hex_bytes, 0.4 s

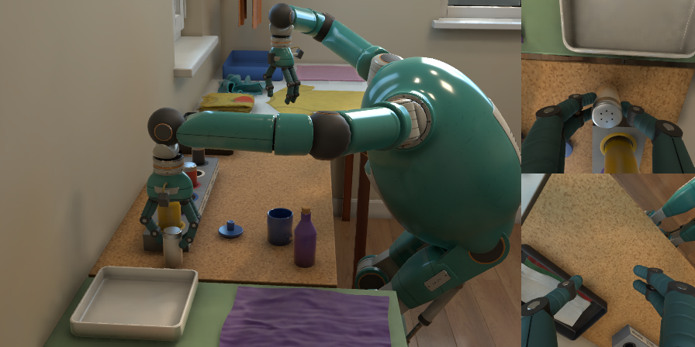R 61 506 1905, 0 100 0, 65 0 -76, 71, tips 0 -45 146, 12 43 147, -12 43 147. L -176 605 1165, -1 100 0, -100 -1 8, 30, tips 0 24 145, 12 -24 146, -12 -22 146. Base. Camera 663, 0 37 93, 100 0 0

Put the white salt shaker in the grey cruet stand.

8008008008008008006F78008008008008008008008008007FD7AD65D80D7F780FE2A8007E47F88008297F780080D800800800800
